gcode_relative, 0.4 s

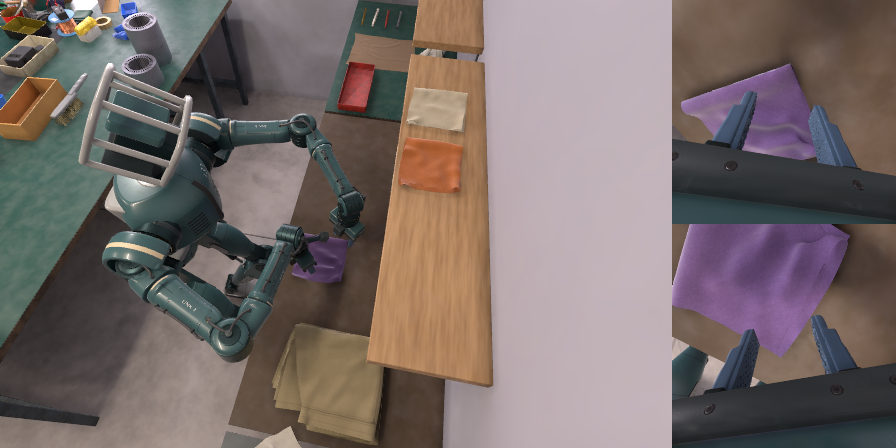R 421 -43 858, 13 12 -98, 67 -74 0, 54. L 523 69 858, -8 2 -100, 81 -58 -8, 54. Base. Camera 598 -537 1929, -9 52 -85, 99 17 0

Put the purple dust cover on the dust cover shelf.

T1 G91 G1 X19.9 Y0.0 Z0.4 A0.0 B0.1 C11.1 S53.6
T2 G91 G1 X-3.0 Y0.8 Z0.9 A-3.6 B0.4 C15.2 S53.6
